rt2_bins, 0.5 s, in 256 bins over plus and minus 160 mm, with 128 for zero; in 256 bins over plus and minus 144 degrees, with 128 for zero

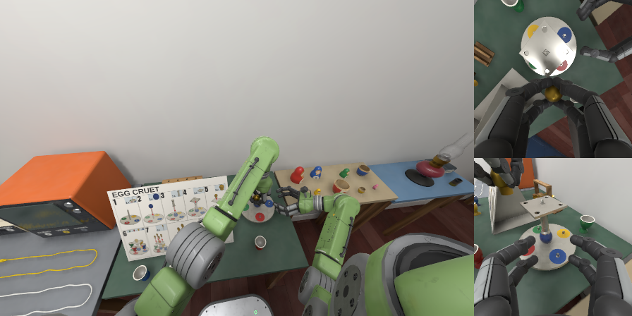R 473 -264 888, 46 79 -41, 86 -51 0, 54, tips 18 -35 146, 18 35 146, -18 34 146, -18 -34 146. L 448 -146 974, -1 1 -100, -69 -72 0, 0, tips 19 6 146, 18 -7 146, -18 -5 146, -18 8 145. Base. Camera 114 -15 1530, 72 -11 -69, -16 -99 0

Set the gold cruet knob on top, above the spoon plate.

0 128 128 128 128 128 128 145 128 128 128 128 128 128 128 128 128 128 128 128 165 106 125 128 128 137 255 128 128 128 128 128 128 128 128 128 128 128 128 128 128 128
